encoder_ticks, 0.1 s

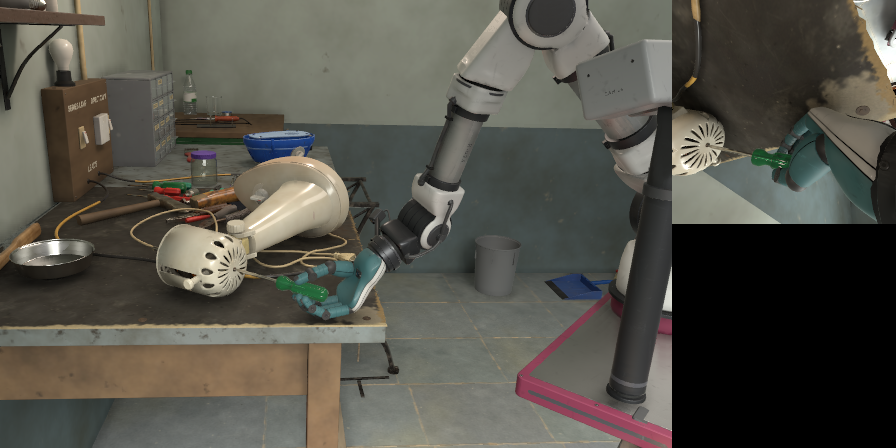R joints -53 38 -19 129 144 50 21, 717 331 54, 46 89 6, 3 5 -100, 13, tips 15 31 124, 21 62 125, 4 57 125, -12 54 121. Camera 87 989 457, 62 -73 -30, -76 -65 3
1446,2476,1830,3519,3682,2615,2289,13,15,31,124,21,62,125,4,57,125,-12,54,121

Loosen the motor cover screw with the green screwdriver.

1449,2479,1831,3515,3678,2615,2290,0,18,47,119,20,46,118,5,55,124,-12,54,121
